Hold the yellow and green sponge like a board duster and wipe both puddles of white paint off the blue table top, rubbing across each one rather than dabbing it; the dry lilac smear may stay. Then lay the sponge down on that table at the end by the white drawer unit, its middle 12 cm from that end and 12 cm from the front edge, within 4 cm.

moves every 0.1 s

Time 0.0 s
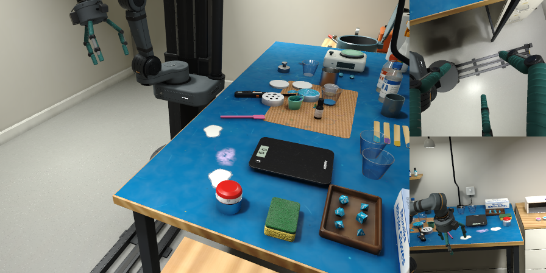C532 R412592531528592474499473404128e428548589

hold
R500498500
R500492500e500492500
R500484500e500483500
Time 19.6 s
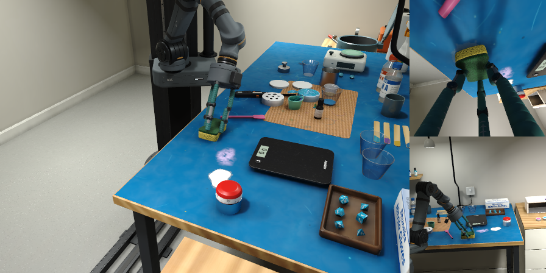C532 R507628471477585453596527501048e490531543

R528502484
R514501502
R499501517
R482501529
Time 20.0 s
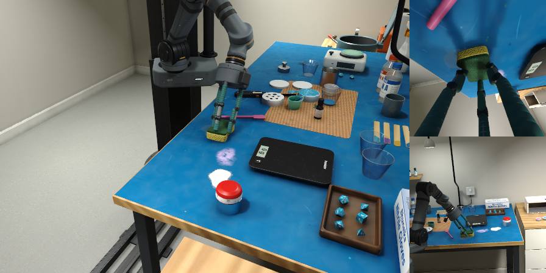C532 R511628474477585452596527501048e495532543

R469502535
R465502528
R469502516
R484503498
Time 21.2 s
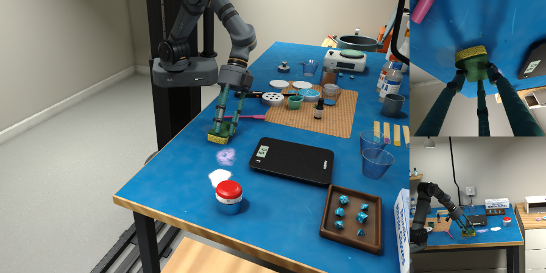C532 R513628468477585453596527501048e496534540

hold
R501496496500499500500
R500489491500498500500
R499481481500495500500
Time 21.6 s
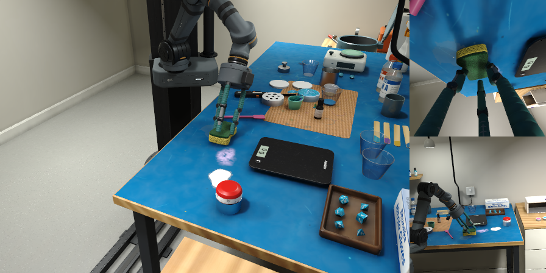C532 R513625466478585452596527503048e496534540

R498476470499492500500
R498480456498486500500
R499488446497481500500
R499494440497479499500
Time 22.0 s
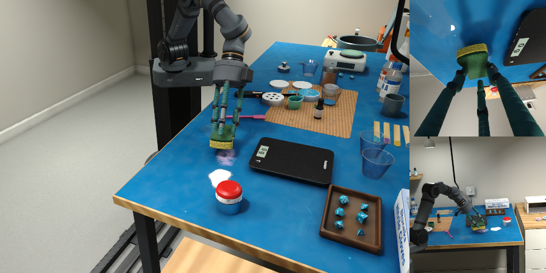C532 R512618446489584446593528524048e492536534

R499498440497479499500
R499503445496480500500
R500507451496482500500
R500511460498489499500
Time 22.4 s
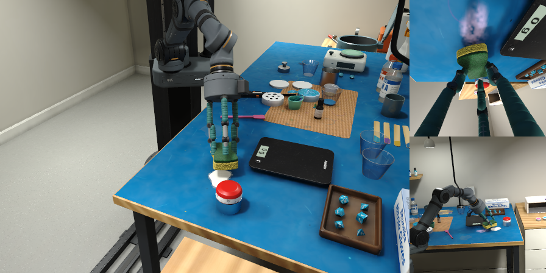C532 R512620423504582443584529547048e487545521

R499514468
R500514478
R501511486
R500506494
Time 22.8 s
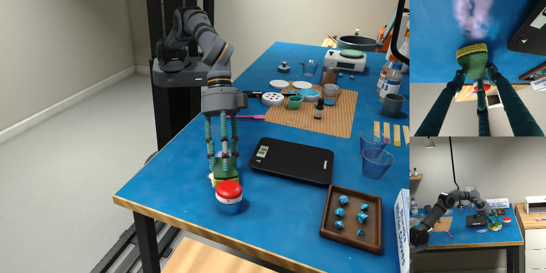C532 R511625415505582443583528548048e488555512

R500502498499500500500
hold
hold
R500501501
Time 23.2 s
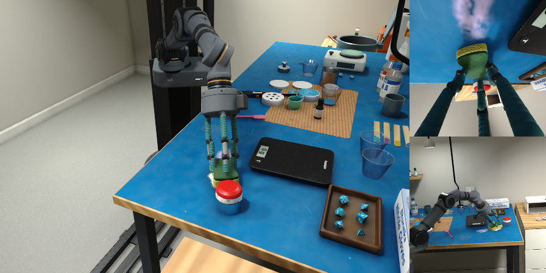C532 R512625415505581442583529548048e488555512

R495504503499500500500
R492508504
R499508504
R510508503
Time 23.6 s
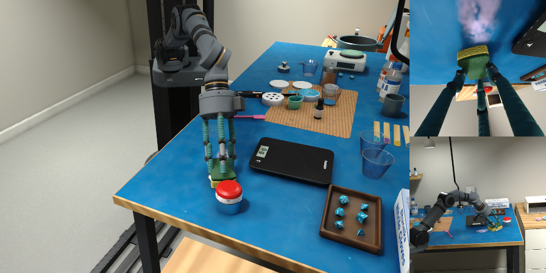C532 R511627416505581441583529547048e486553513

R514506500
R513503497
R505503494
R497503492
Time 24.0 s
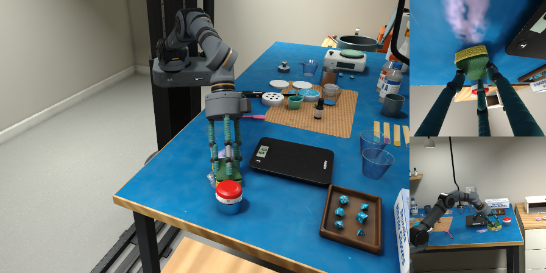C532 R514627415505581441583529547048e489556512

R488503493
R480503495
R478503500
R482503504
